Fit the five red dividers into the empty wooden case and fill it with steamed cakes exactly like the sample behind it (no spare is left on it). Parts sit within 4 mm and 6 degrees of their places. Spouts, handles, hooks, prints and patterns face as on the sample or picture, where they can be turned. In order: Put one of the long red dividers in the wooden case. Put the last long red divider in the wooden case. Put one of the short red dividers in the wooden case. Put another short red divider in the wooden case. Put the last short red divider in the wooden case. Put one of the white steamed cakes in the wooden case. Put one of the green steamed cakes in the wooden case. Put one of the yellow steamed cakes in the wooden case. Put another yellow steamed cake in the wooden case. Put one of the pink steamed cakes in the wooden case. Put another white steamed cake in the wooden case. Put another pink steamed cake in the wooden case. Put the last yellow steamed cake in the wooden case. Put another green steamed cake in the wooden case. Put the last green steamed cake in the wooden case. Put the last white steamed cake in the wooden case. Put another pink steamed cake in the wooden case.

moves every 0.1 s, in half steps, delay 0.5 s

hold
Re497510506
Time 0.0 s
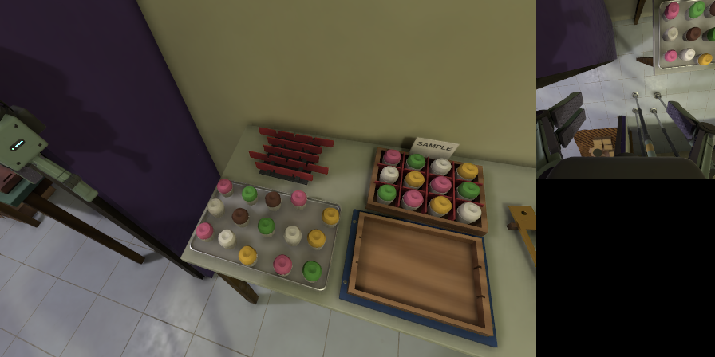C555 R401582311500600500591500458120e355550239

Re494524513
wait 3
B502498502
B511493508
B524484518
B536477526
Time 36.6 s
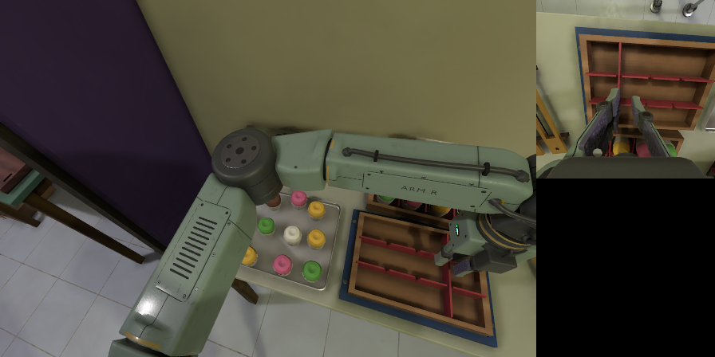C555 R568625288500600500403500523018e482578311

R435500574500462500500e430500506
R435500574500462500500e435500503
R435500574500462500500e441498500
R433500574500462502500e441500498
R435500572500464502500e448502497
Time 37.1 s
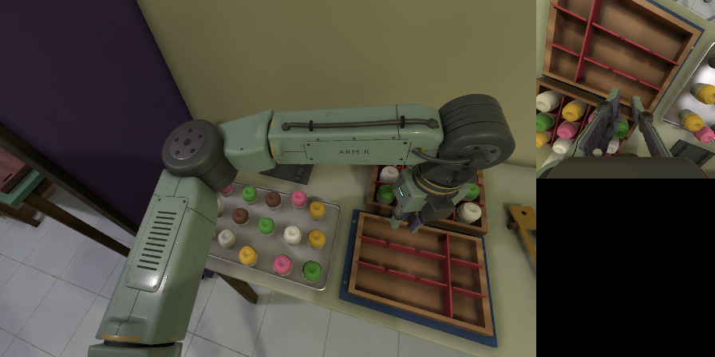C555 R550623308500600500401500488018e463576316

R435500574502462500500e450500496
R435502572502462500500e452500494
R432500576500462500500e455496492
R433500574500462500500
R435500572500462502500
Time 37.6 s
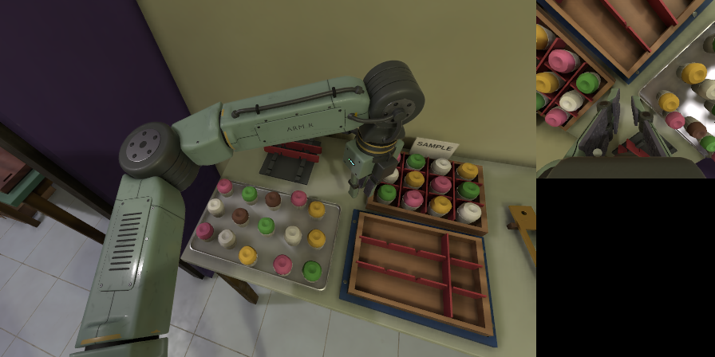C555 R533623328500600499411500454018e446576317

R435500572500462502500
R435504574502464500500
R437514571502464500500e477504494
R445524564502466500500e486504498
R462528542502474500500e488510498
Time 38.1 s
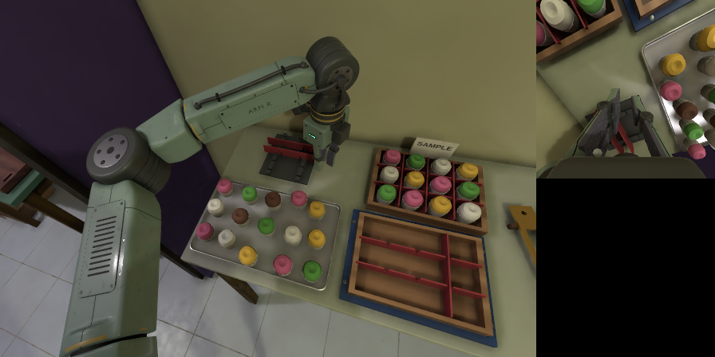C555 R515623348500600500433500426018e433576315

R483526519500484500500e494510499
R495518507500492500500e498506500
Re500502500
hold
hold
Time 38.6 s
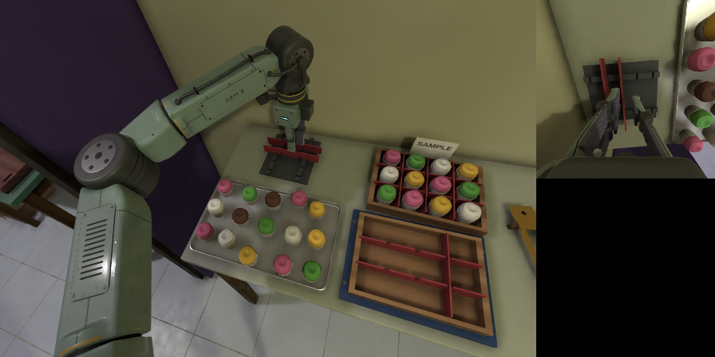C555 R499627367500600500460500408018e427577314

R500510500
R500522500
R500530500
R500532500
R500524500
R500512500
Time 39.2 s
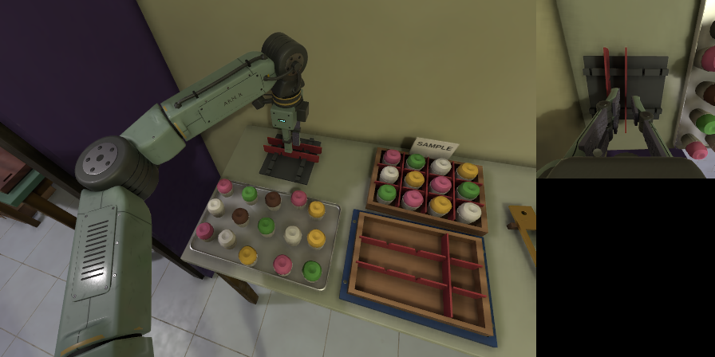C555 R498630368500600500465500406018e426579314

R500504498
hold
hold
R500500500500500500482
hold
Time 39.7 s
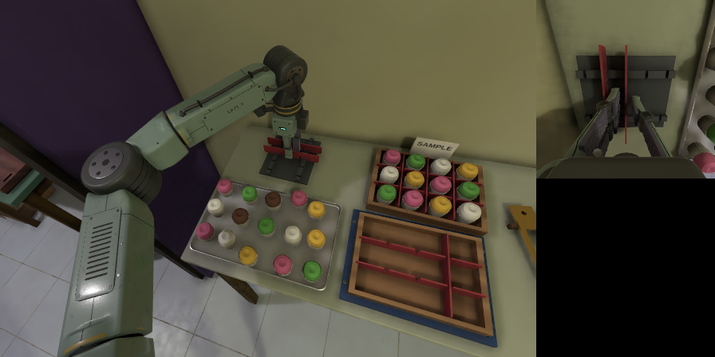C555 R498636368500600500465500406018e426583314

hold
hold
hold
hold
hold
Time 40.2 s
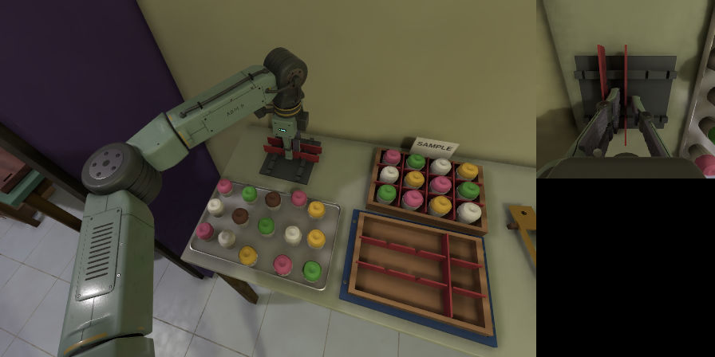C555 R498637368500600500465500406017e426583314

hold
hold
hold
R500488500
R500474500
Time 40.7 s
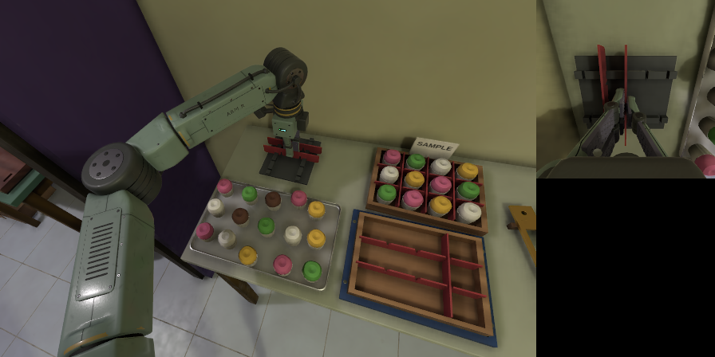C555 R498637368500600500465500406002e426583314

R502448498
R507430493500502500500e508460499
R521434471500512502500
R537448451500522500500
R547472439500532500500
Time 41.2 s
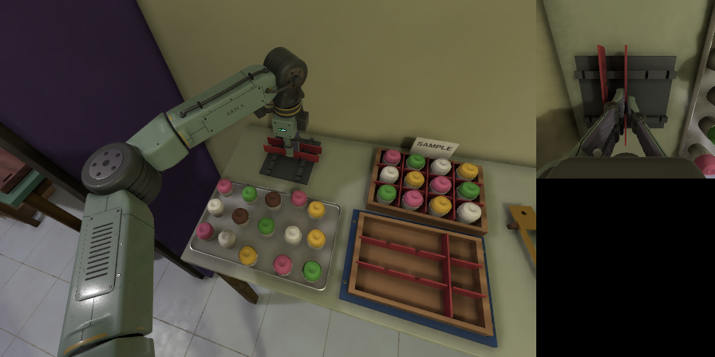C555 R498636368500600500465500406002e426583314

R550486433500538500500e512490502
R552496432500538500500
R554498432498538500500
R554502432498540500500
R552502434498540500500e527502507
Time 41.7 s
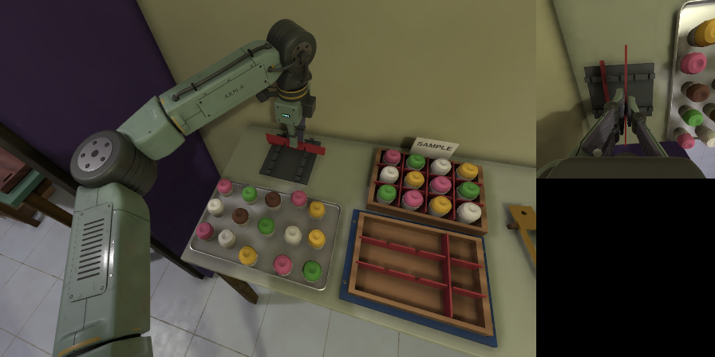C555 R502621362500600500457500409002e427575314

R552500432500540500500e530494505
R552498432500538500500
R552500432500538500500
R552500432498538500500
R552500432498540500500
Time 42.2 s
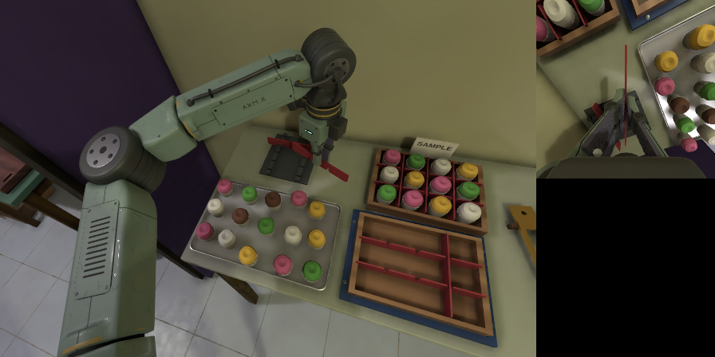C555 R516619344500600500429500430002e432575315

R552500432500540500500e544498503
R552500432500540500500e546496502
R552500432498540500500e551498500
R554500432498540500500e555502499
R551500436500538500500e555500497
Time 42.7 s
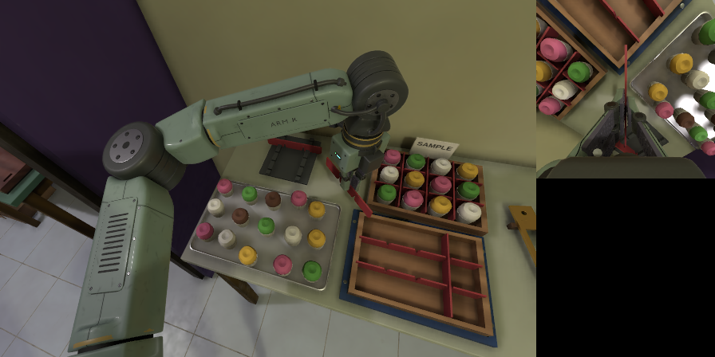C555 R530619326500600500408500460002e441575316

R552502434500538500500e556500495
R552508434500536500500e556502493
R549520435500534500500e558508492
R544530445500528500500e550516492
R528536466498518498500e527518496
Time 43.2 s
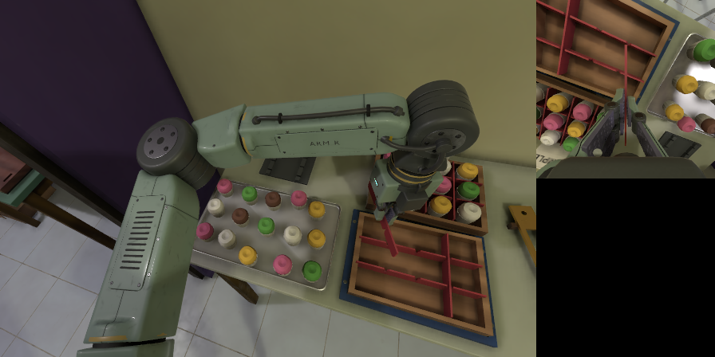C555 R545619305500600500400500500002e459574316

R511534486e510520500
R500520498e498510502
R500508500e500502500
hold
hold
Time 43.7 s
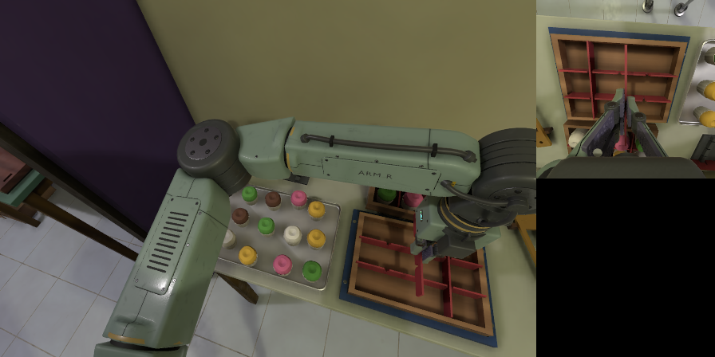C555 R556623290499600501404499528002e471576314

hold
hold
R500502500
R500506500
R500508500
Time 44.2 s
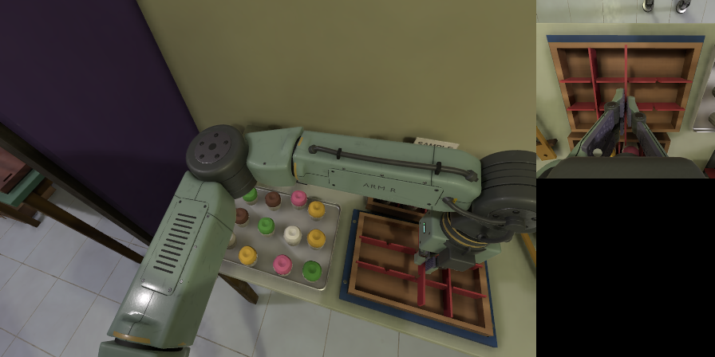C555 R558628288500600500405500531002e472578314

R500510500
R500512500
R500512500
R500510500
R500510500
R500512500
R500514500
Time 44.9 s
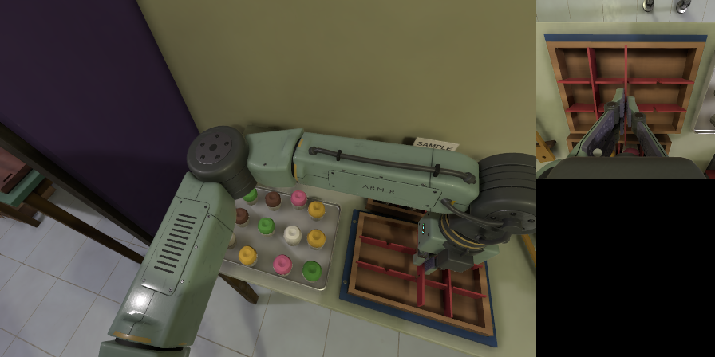C555 R558629288500600500405500531002e472579314

R500516500
R500514500
R500514500
R500514500
R500514500
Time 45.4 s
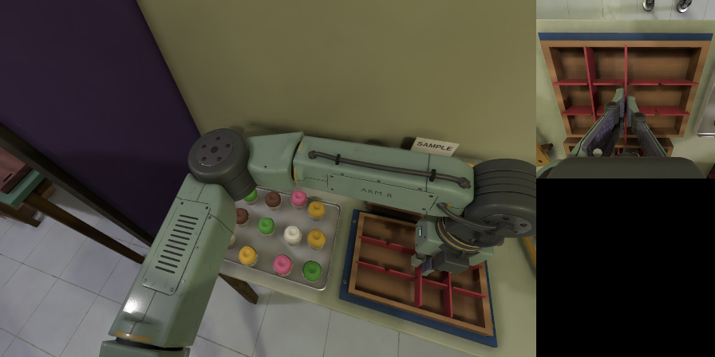C555 R558632288500600500405500531002e472581314

R500514500
R500514500
R500514500
R500500500
hold
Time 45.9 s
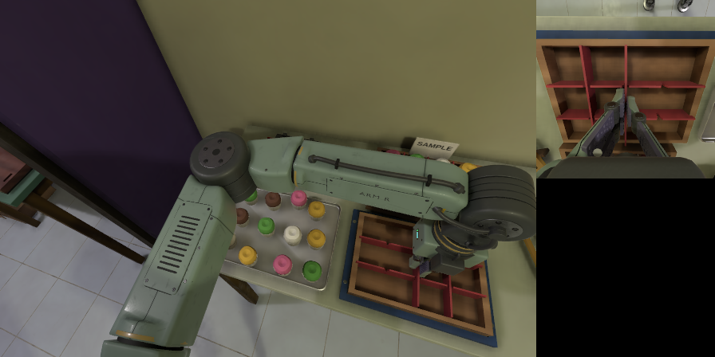C555 R558635288500600500405500531002e472582314

hold
hold
hold
hold
R500500500500500500512
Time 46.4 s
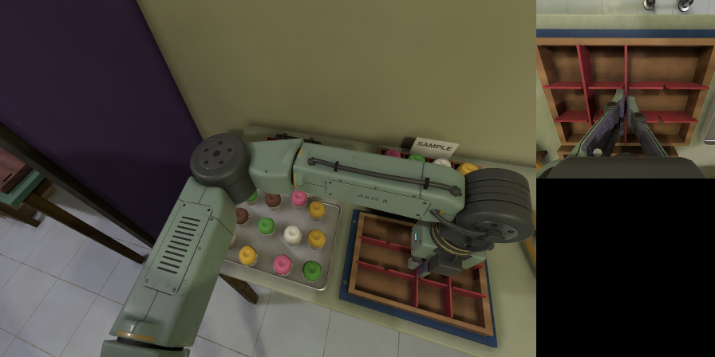C555 R558636288500600500405500531002e471583315

hold
hold
hold
hold
hold
hold
